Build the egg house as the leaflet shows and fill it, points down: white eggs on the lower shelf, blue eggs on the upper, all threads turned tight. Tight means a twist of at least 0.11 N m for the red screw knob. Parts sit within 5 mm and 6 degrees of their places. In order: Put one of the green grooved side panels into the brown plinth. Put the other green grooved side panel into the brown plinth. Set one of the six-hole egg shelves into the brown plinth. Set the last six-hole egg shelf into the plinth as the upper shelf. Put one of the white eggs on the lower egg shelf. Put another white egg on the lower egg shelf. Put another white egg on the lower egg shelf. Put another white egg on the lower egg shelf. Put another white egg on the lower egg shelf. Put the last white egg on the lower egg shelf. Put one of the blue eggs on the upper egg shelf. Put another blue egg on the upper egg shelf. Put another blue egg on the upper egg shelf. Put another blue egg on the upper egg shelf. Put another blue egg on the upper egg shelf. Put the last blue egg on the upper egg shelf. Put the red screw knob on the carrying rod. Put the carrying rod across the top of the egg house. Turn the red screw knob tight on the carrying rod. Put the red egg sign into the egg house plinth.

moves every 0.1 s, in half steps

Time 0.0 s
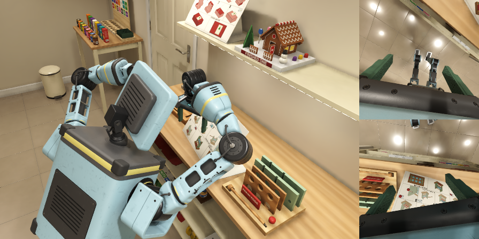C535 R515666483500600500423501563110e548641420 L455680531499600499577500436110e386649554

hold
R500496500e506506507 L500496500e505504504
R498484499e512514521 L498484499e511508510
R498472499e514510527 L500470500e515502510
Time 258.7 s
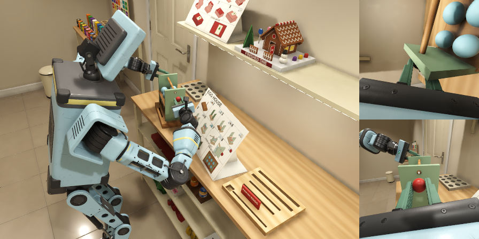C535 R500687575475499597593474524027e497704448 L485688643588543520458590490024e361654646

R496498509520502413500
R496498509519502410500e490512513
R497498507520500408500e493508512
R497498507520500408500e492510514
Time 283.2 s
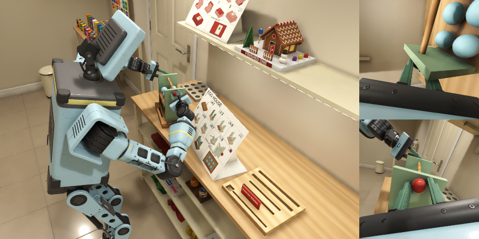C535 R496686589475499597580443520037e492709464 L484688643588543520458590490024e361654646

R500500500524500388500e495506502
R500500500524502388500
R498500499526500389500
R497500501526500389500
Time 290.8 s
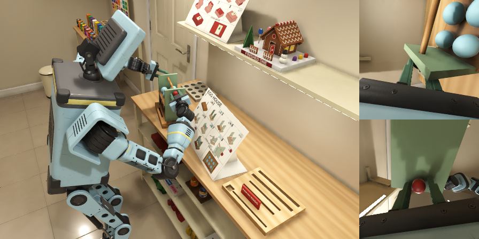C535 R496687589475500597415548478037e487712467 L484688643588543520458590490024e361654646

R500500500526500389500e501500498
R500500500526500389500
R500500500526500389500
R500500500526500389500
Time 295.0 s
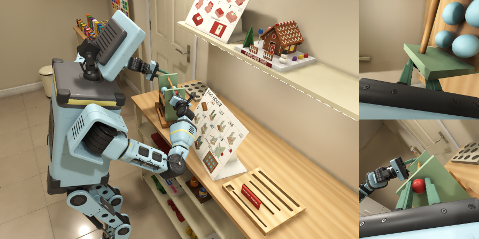C535 R496686589475500597582553521027e495706462 L484688643588543520458590490024e361654646

R500500500502500494510
R500500500504500480500
R500500500512500442500
R500500500521500407500
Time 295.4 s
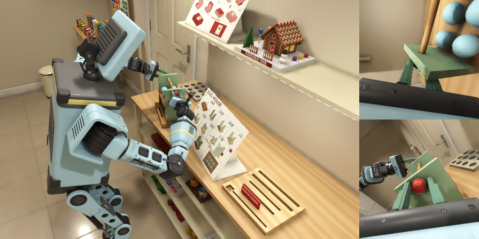C535 R496686589475500597591534523037e494707463 L484688643588543520458590490024e361654646

R498500499525500393500
R498500499525500391500
R500500500526500389500
R502500501526500389500e494504504
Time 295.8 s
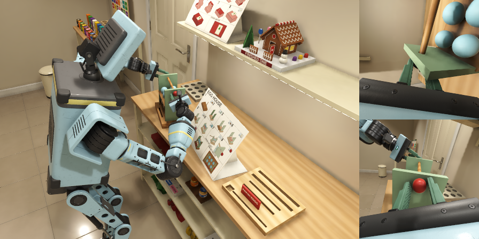C535 R496686589476499597585452521037e491710464 L484688643588543520458590490024e361654646

R500500500524500388500
R500500500524500388500
R499502502526500389500
R499500502526500389500
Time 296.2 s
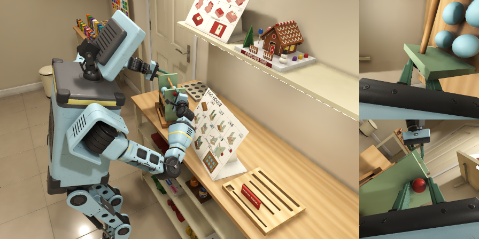C535 R496686589476499597530405507037e489711465 L484688643588543520458590490024e361654646

R500500500524500388500
R501500498524500388500e500500500
R500500500524500390500
R500500500525500391500
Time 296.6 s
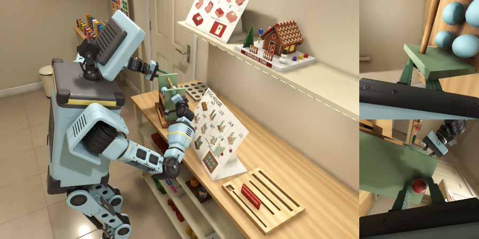C535 R496686589476500597440421485037e489711466 L484688643588543520458590490024e361654646

R500500500526500389500
R500500500524500388500
R500498500524500388500e503498499
R500500500526500389500
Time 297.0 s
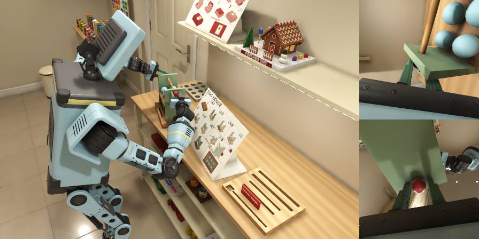C535 R496686589475500597403496475037e488712466 L484688643588543520458590490024e361654646

R500500500526500389500
R500500500526500389500
R500500500524500388500e501498498
R500502500524500390500
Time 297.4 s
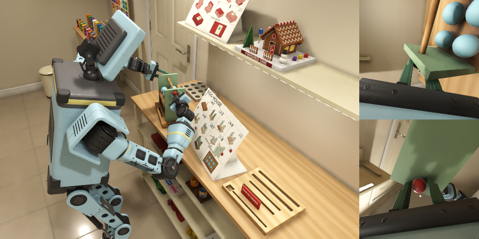C535 R496686589475500597434573483037e487713467 L484688643588543520458590490024e361654646

R500500500526500389500
R500500500526500389500
R500500500526500389500
R500500500524500395500e503498497
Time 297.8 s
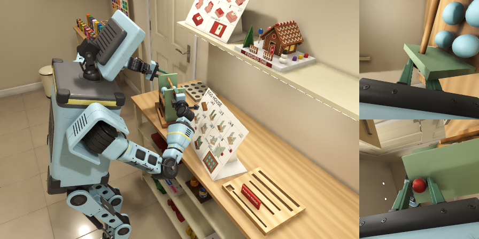C535 R496686589475499597511599504037e486713467 L484688643588543520458590490024e361654646

R500502500516500428500
R500500500508500466480
R500500500502500494500
R500500500497500518500
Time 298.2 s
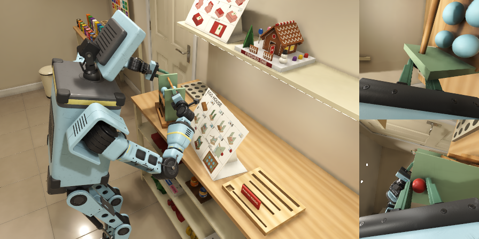C535 R496686589475499597543589512030e487713467 L484688643588543520458590490024e361654646

R500500500486500557500
R500500500478500595500
R500500500474500611500
R500500500473500613500
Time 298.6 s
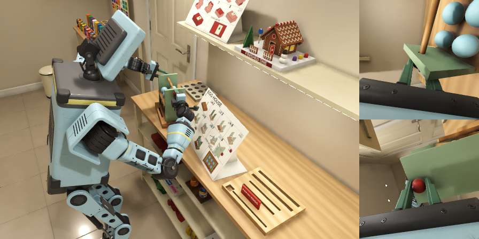C535 R496686589475499597495600499027e487713467 L484688643588543520458590490025e361654646

R500500500475500613500e506496496
R500500500474500615500
R500500500473500613500
R500500500473500613500
